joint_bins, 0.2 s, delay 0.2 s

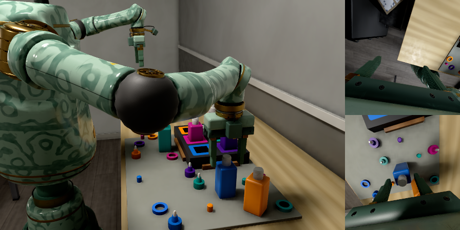R joints 79 54 -80 101 114 -106 -6, 474 -290 110, 0 0 -100, 100 -8 0, 60. L joints 124 87 -106 112 140 -126 69, 367 458 254, 1 0 -100, 0 -100 0, 110. Torso joints 368. Base. Camera 196 -868 449, 22 92 -33, 97 -24 -2

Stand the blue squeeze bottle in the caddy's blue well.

126 127 128 127 126 130 127 139 128 128 128 128 128 128 128 255 128 128 128 128
